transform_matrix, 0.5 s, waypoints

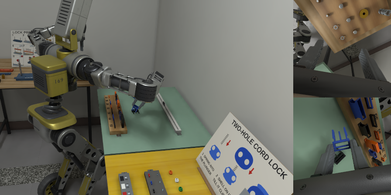R 281 -294 94, -25 42 -88, -55 69 48, 31. L 381 410 224, 0 0 -100, 98 17 0, 70. Base. Camera -660 -1143 790, 69 57 -45, 66 -74 7
right matrix: -0.800 -0.548 -0.246 0.281 -0.597 0.686 0.416 -0.294 -0.059 0.480 -0.875 0.094; gripper: 0.031
left matrix: -0.174 0.985 -0.002 0.381 0.985 0.174 -0.002 0.410 -0.001 -0.002 -1.000 0.224; gripper: 0.070
base: 0.000 0.000 0.000

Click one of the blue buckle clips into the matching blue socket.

right matrix: -0.029 -0.911 -0.411 0.288 -0.900 -0.155 0.408 -0.200 -0.435 0.381 -0.816 0.108; gripper: 0.000
left matrix: -0.174 0.985 -0.002 0.380 0.985 0.174 -0.002 0.410 -0.002 -0.002 -1.000 0.224
